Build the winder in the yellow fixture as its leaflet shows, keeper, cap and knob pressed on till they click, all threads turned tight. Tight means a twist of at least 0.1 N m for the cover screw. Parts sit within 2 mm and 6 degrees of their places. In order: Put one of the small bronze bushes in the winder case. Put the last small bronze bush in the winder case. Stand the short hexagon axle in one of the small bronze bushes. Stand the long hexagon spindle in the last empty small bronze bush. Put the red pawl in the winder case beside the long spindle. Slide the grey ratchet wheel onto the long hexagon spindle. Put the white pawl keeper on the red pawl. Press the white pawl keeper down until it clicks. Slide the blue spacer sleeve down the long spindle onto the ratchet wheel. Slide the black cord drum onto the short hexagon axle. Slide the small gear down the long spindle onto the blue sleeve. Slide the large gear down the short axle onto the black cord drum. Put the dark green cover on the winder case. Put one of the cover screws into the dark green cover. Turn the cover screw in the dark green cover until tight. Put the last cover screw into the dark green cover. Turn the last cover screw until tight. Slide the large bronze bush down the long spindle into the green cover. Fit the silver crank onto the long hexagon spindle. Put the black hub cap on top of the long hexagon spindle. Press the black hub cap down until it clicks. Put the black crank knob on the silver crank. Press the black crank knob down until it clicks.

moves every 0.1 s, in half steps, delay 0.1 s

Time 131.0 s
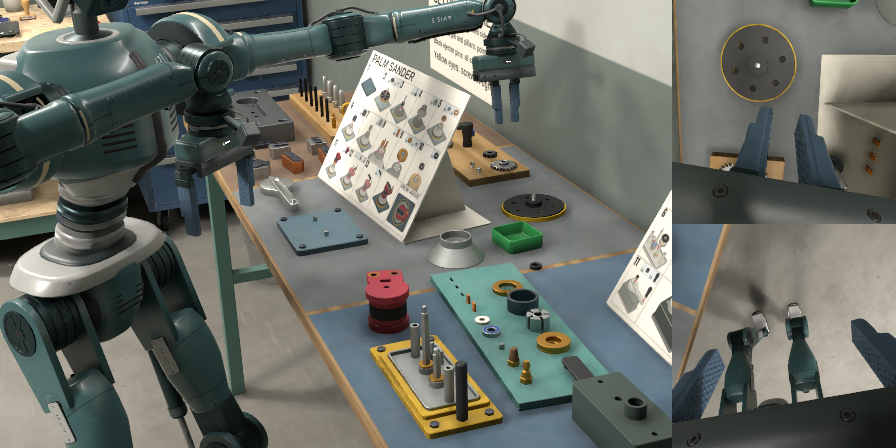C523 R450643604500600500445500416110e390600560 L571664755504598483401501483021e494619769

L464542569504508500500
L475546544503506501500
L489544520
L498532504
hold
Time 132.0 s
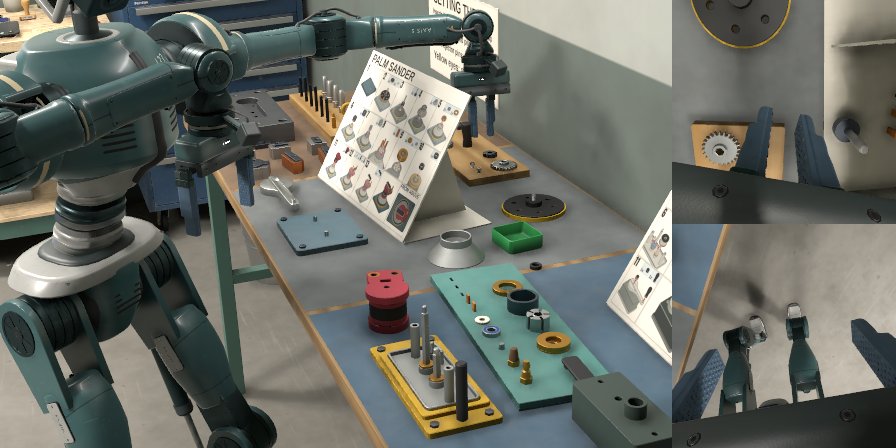C523 R450643605500600500445500416110e390600561 L562676771502599486401500489021e486621781

B489511500
B486514500
B483517501
L501502502 B480521501
B476524500
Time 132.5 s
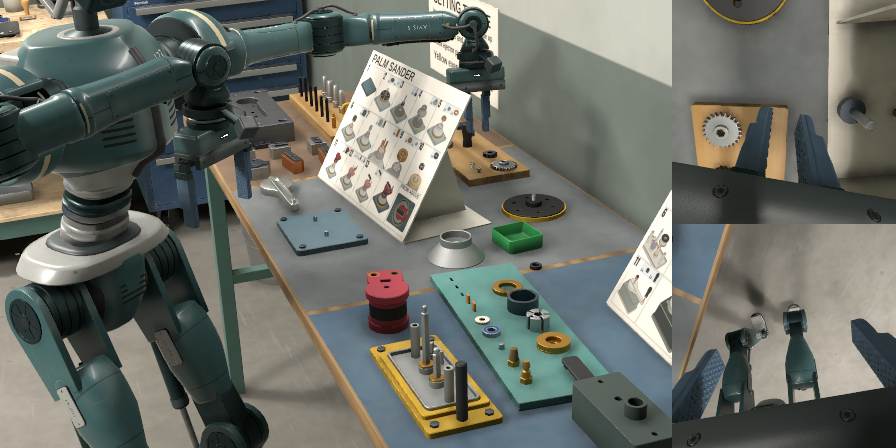C523 R448643615500600500445500416110e388600573 L560676782502599486401500489021e483621793

B473527500
B471529501
B470531501
B468533500
B465535500
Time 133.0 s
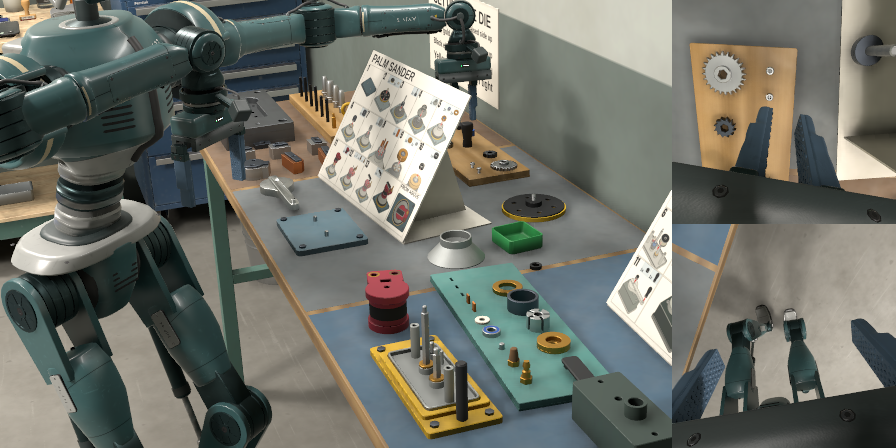C523 R444643634500600500445500416110e384600590 L556676801502599486401500489021e479621810

B464536501
B463538501
L500500500 B463538501
B462539501
B462539501
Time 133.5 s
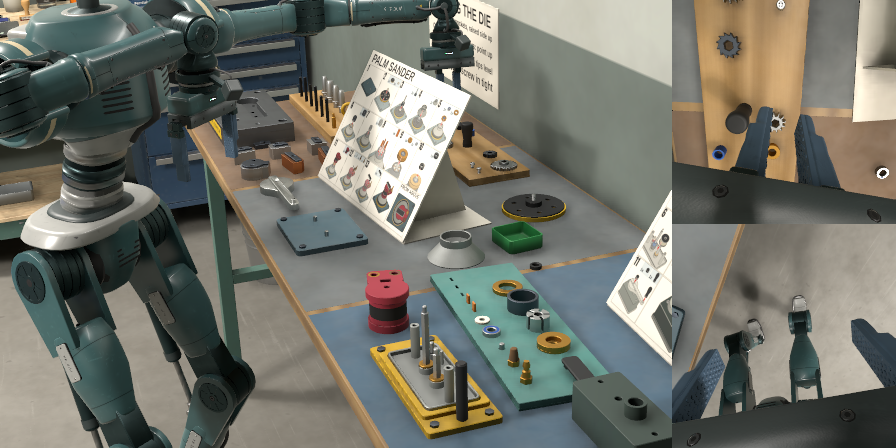C523 R439643662500600500446500416110e379600618 L550676829502599486401500488021e473621838

B462538500
B463537500
B464536501
B466535501
B468533501
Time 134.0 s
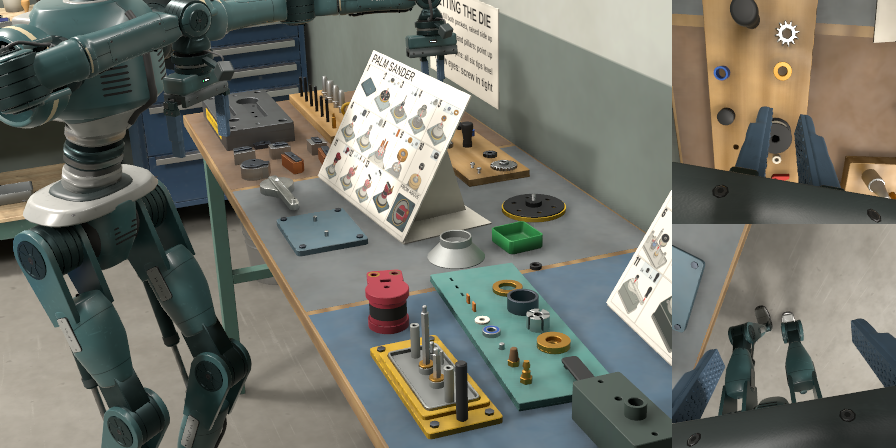C523 R433643691500600500446500416110e373600646 L543676858502599486401500488021e467621867

B470531500
B471529500
B473527500
B477524501
B480521501
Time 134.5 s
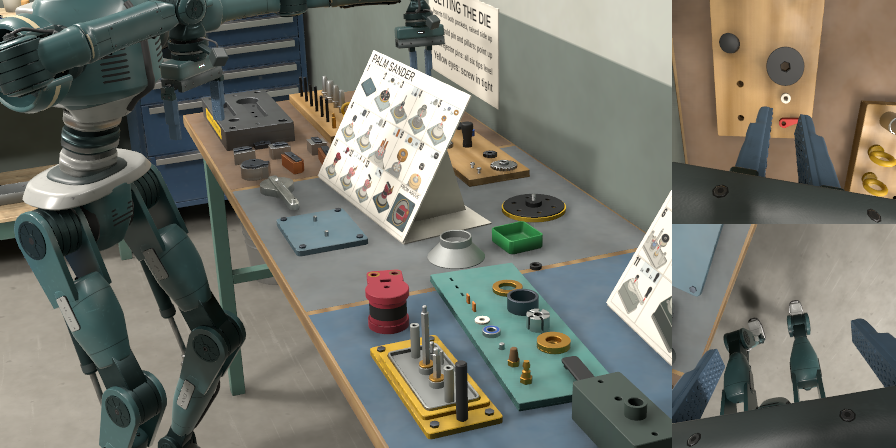C523 R428643714500600499446500416110e368600669 L538676882502599486401500488021e462621890

B483517500
B486513500
B490510500
B494507500
B497504500
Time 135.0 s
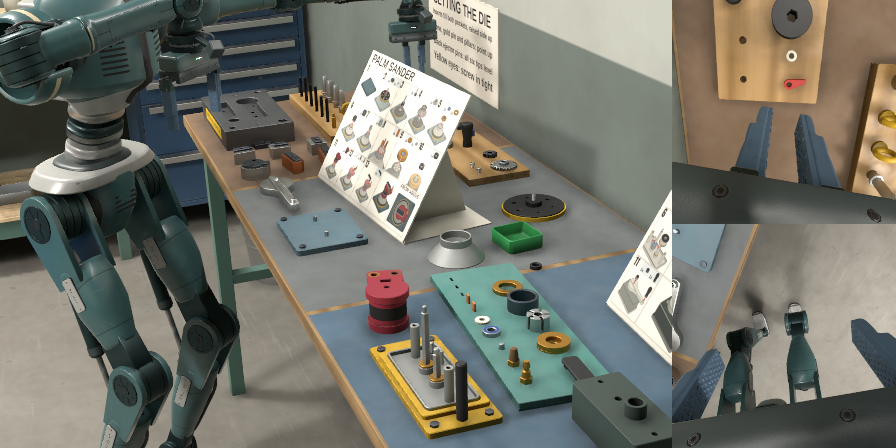C523 R425643727501600499446500416110e366600682 L535676895502599486401500488021e459621903

hold
hold
hold
L500502500500502500500
L500508496500510500500
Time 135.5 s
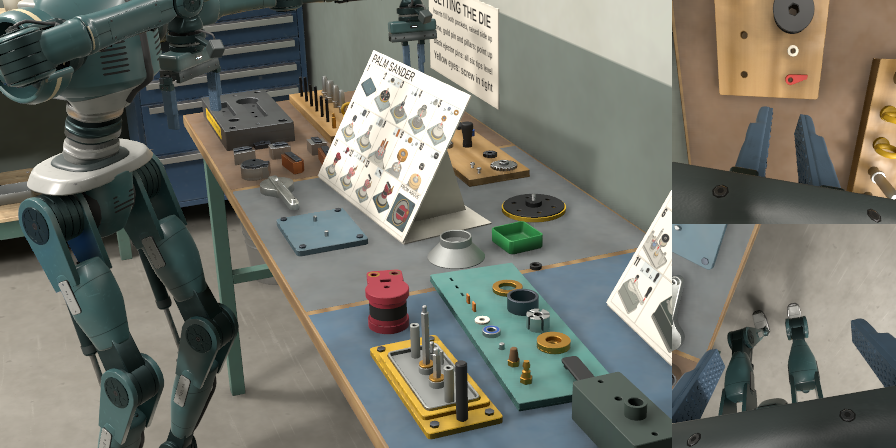C523 R425643727500600500446500416110e366600682 L535676895502599486401500488021e459621903

L497518490501524502500
L497528486501538502500e512500489
L495536482499548503500e510498485
L495536482498556501500e512500484
L494538485498560501500e517496481
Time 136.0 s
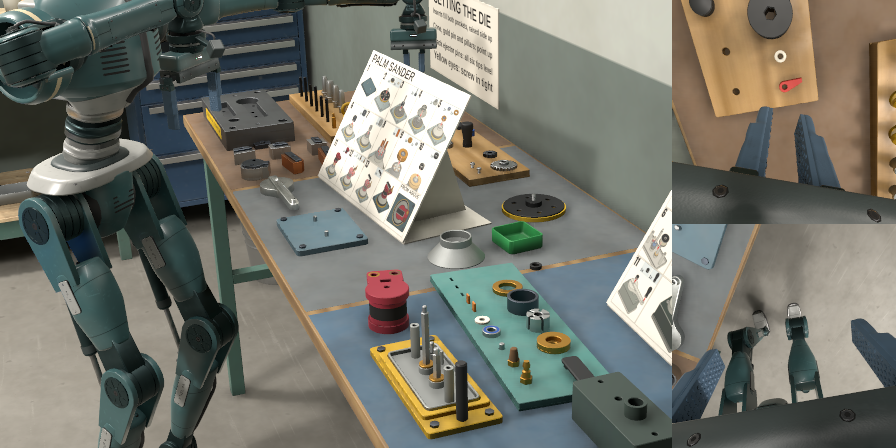C523 R425643727500600500446500416110e366600682 L535682892497599486401499515021e461622901

L496534489500558500500e519496480
L498526492500556500500e514498480
L497522495499548498500e509498488
L498516497499538498500e508498491
L497510499500526500500e505496493
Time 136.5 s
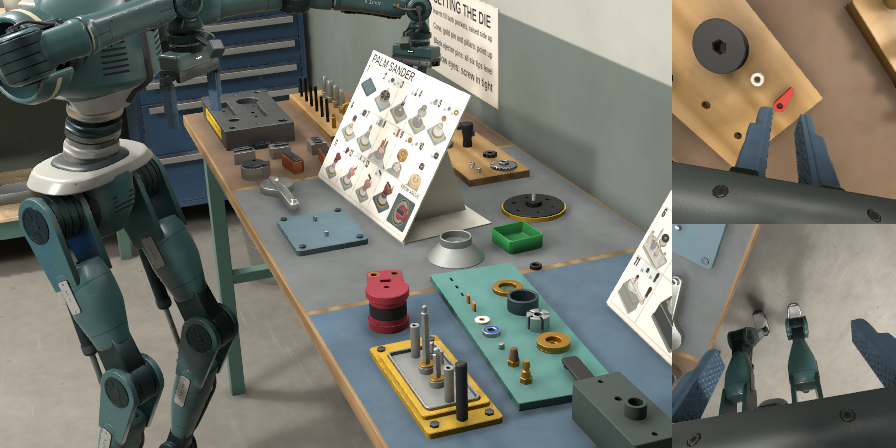C523 R425643727500600500446500416110e366600683 L533691890490599489424499565021e465621896

L500504500500512500500
hold
hold
L500514500500502500500
L502530499
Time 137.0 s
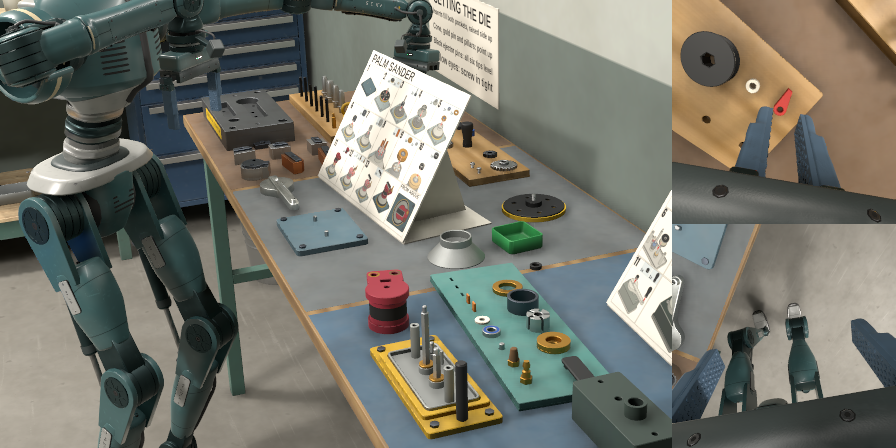C523 R425643727500600500446500416110e366600682 L533691889489599490430499571021e466621895

L502540499500502500500
L502544499500502500500
L500536500
L502524499
L500512500
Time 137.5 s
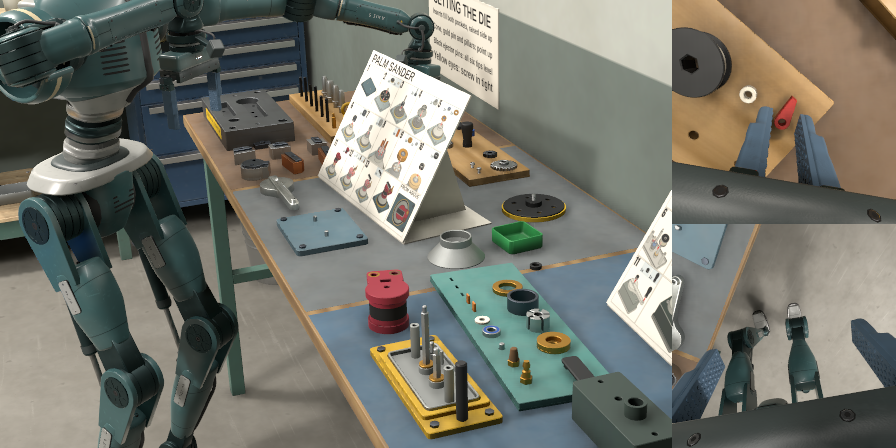C523 R425643727500600500446500416110e366600682 L533702889489599490431499573021e468626891

L500506500
L500502500
hold
L500500500500500500479
hold
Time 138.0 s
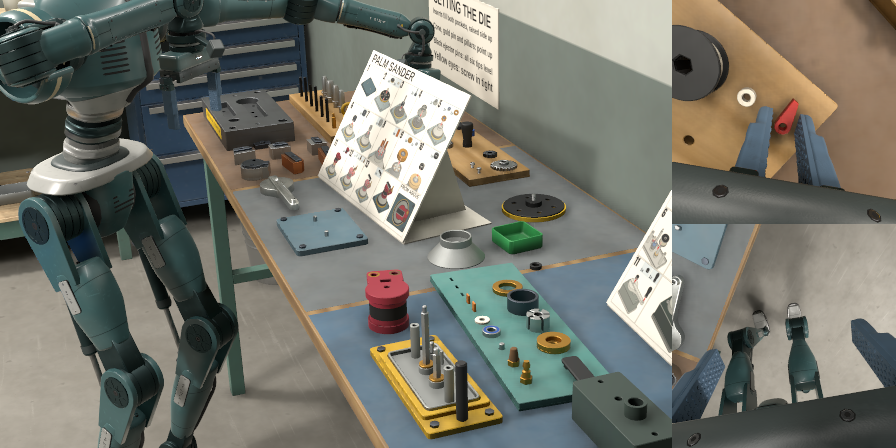C523 R425643727500600500446500416110e366600682 L533703889489599490431499573021e468626891

hold
hold
hold
hold
L500484500
L500468500500498500500
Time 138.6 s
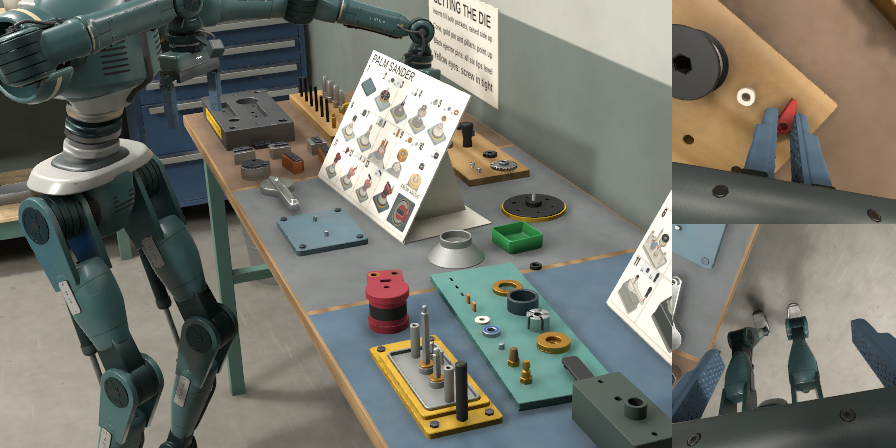C523 R425643727500600500446500416110e366600682 L534702889489599490431499573012e468625892

L500464500500486500500
L502468499500474500500
L502468499500466500500
L500466500500464500500
L500464500500464500500
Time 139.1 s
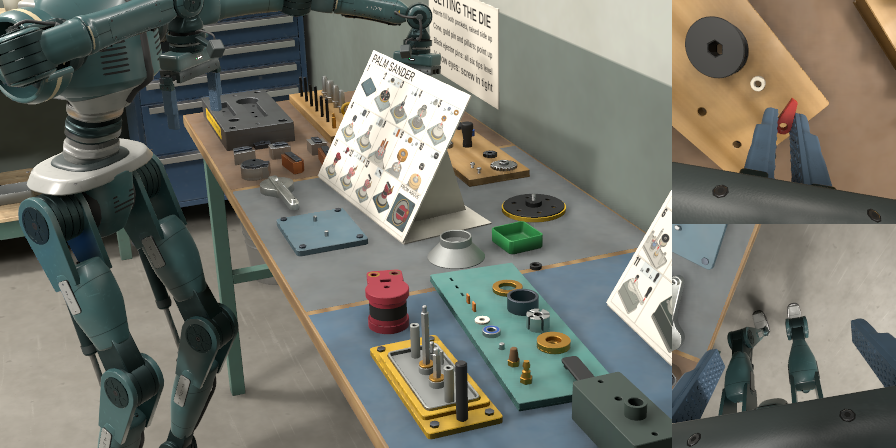C523 R425643727500600500446500416110e366600682 L534693889491599489418499557012e466622895

L502464499500462500500
L502464499500462500500
L502464499500462500500
L504464500498462501500
L510466501498462501500
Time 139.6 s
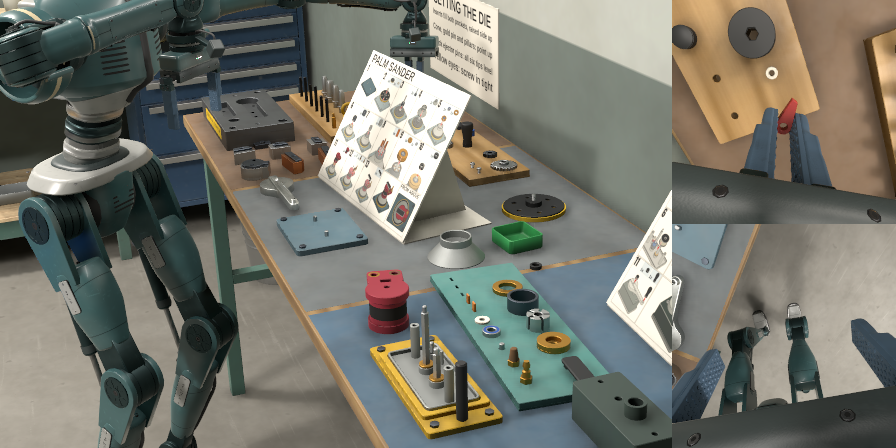C523 R425643727500600500446500416110e366600682 L534682889497599486402500521012e462618901

L516470504500464500500
L522476506502466499500
L519482505500472500500
L514488504500480500500
L508494502
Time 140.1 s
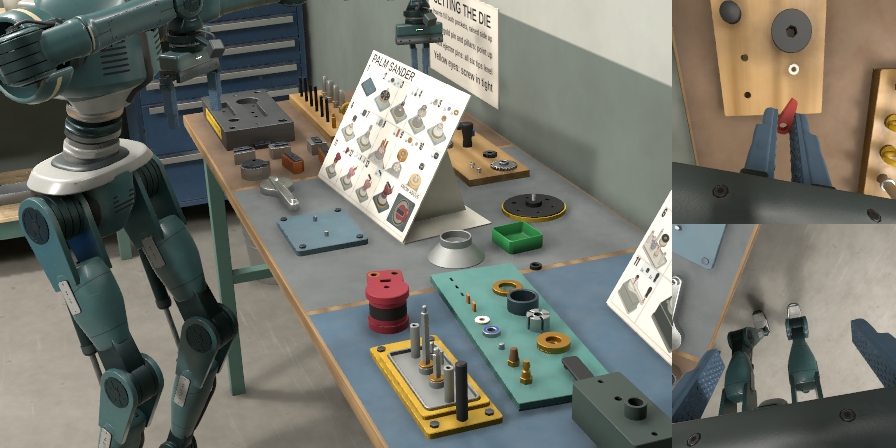C523 R425643727500600500446500416110e366600682 L539676890501599485400500492012e463617898

hold
L500500500500500500500
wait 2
B501499500
B504496501
B507492502
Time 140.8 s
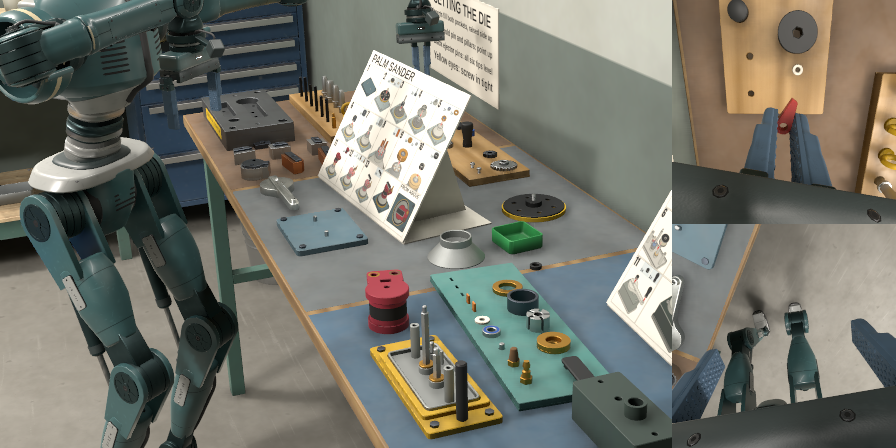C523 R425643727500600499446500416110e366600682 L539676890501599486400500492012e464617897

B510489503
B512487503
B514484504
B517481505
B520478505
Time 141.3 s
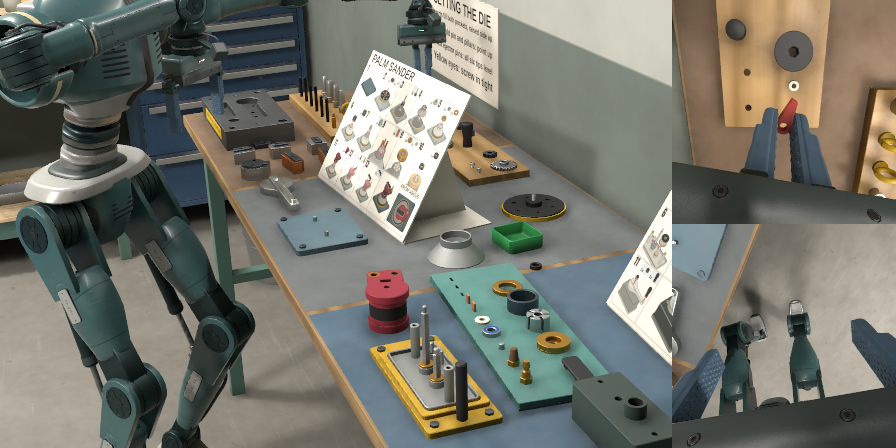C523 R428643720500600499447500415110e369600674 L540676884501599486400500490012e464617891

B522476505
B523474506
B525471507
B528469508
B530467508
